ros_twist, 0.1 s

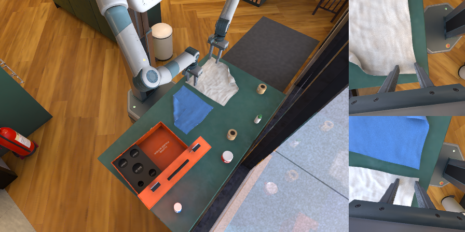R 402 -16 14, 0 11 -99, -100 -1 0, 50. L 402 238 14, 0 -10 -99, -100 -1 0, 50. Base. Camera 880 -758 1103, -32 38 -87, 77 63 -1

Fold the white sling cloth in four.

right_twist: {linear: {x: -0.003, y: 0.002, z: 0.001}, angular: {x: 0.00, y: 0.00, z: 0.00}}
right_gripper: {position: 0.040}
left_twist: {linear: {x: 0.000, y: 0.003, z: -0.002}, angular: {x: 0.00, y: 0.00, z: 0.00}}
left_gripper: {position: 0.040}
cmd_vel: {linear: {x: 0.000, y: 0.000}, angular: {z: 0.00}}
